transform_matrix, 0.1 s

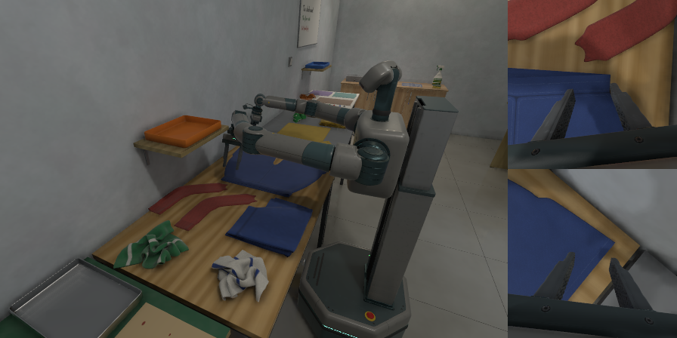R 793 -417 827, 24 13 -96, 46 -89 -1, 60. L 721 10 829, 9 30 -95, 98 13 13, 61. Base. Camera 143 1107 1479, 33 -81 -48, -93 -37 -1
right matrix: 0.854 0.460 0.244 0.793 0.439 -0.888 0.135 -0.417 0.278 -0.008 -0.960 0.827; gripper: 0.060
left matrix: -0.165 0.982 0.087 0.721 0.944 0.131 0.302 0.010 0.285 0.132 -0.949 0.829; gripper: 0.061
base: 0.000 0.000 0.000

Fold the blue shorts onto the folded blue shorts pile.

right matrix: 0.880 0.381 0.283 0.809 0.361 -0.925 0.120 -0.413 0.307 -0.004 -0.952 0.819; gripper: 0.057
left matrix: -0.058 0.997 0.044 0.734 0.930 0.038 0.366 0.015 0.364 0.062 -0.930 0.819
